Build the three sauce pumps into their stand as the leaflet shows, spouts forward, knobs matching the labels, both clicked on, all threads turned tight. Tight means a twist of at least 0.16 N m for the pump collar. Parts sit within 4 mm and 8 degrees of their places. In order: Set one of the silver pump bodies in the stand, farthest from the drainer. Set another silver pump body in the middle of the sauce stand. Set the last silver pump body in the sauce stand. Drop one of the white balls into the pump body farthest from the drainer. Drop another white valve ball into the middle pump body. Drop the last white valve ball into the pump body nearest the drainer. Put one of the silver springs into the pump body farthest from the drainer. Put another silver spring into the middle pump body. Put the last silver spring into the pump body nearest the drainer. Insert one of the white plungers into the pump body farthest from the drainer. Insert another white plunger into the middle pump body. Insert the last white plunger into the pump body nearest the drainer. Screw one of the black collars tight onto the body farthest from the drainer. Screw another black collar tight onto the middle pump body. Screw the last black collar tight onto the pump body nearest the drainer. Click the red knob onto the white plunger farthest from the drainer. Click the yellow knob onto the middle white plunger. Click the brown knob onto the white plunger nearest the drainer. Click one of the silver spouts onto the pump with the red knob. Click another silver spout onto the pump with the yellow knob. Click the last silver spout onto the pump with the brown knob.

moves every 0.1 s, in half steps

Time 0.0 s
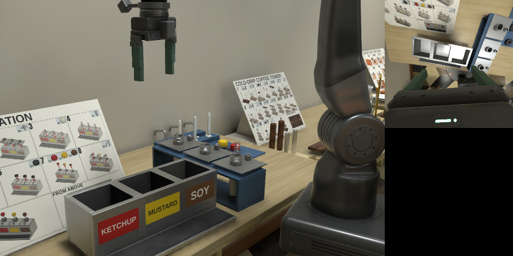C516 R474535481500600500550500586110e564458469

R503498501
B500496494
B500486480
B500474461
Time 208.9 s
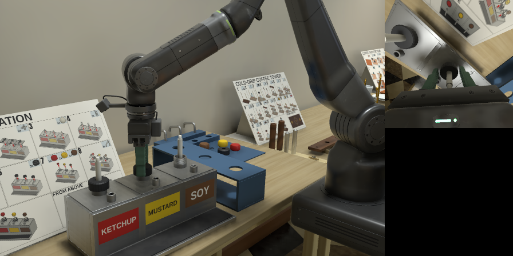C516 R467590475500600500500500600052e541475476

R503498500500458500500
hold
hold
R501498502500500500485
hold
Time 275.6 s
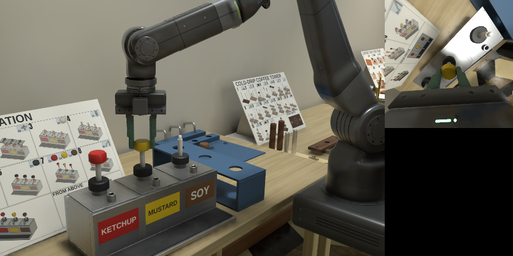C516 R467575474499600500600501504036e547471478

R503514500
R503502500502500499516
R503498500
hold
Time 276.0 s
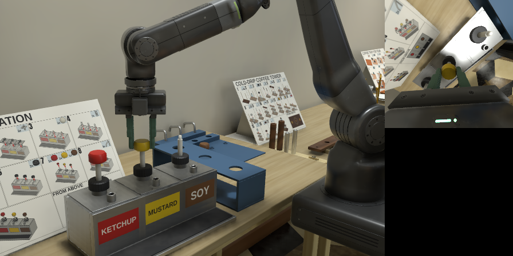C516 R467575474500600501600500505036e548471478

hold
hold
R501498502
R501496502
R501480502
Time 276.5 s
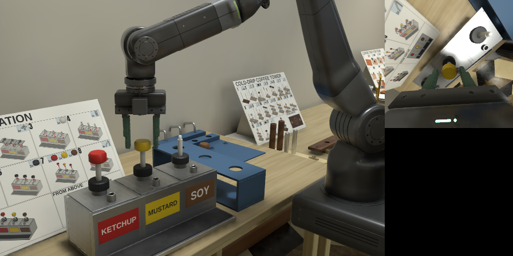C516 R467575474500600501600500504052e548471478

R502458503
R507434515
R514422532
R523448563500496500500
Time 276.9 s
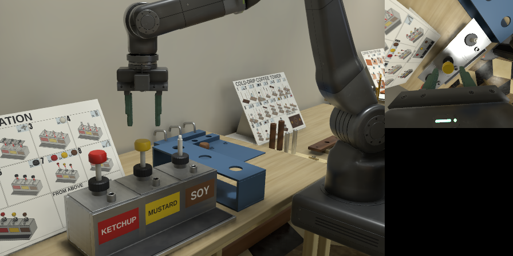C516 R468561479499600500600501505052e553467480

R530484593500494500503
R531512607500494500500
R533522606500494500500
R535528605500494500500
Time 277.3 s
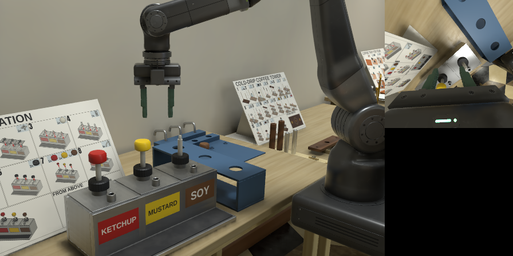C516 R475564501499600500600501510055e558465488

R533530603500494500503
R532534604500494500500
R533536603502494499500
R532536601502494499500
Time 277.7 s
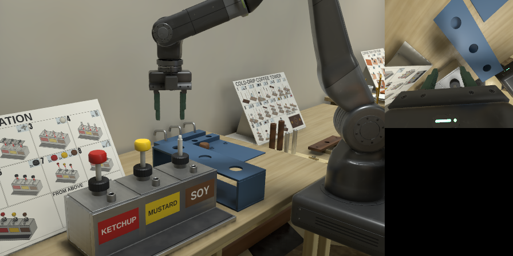C516 R482571524500600500599500514055e557465496

R532536601501494502500
R532538601501494502500
R534540600502494499500
R532542599502494499500
